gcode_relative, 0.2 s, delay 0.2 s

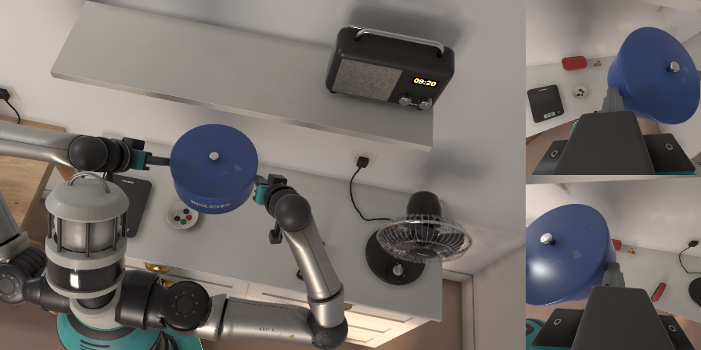R 329 -274 578, 60 34 -72, 22 -94 -26, 0. L 328 -55 581, 46 -47 -76, -23 -88 40, 0. Camera -179 -292 1566, 47 1 -88, 18 -98 8

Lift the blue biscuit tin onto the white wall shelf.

T1 G91 G1 X0.1 Y0.2 Z0.7 A0.0 B0.0 C0.0 S0.4
T2 G91 G1 X-0.1 Y0.2 Z0.5
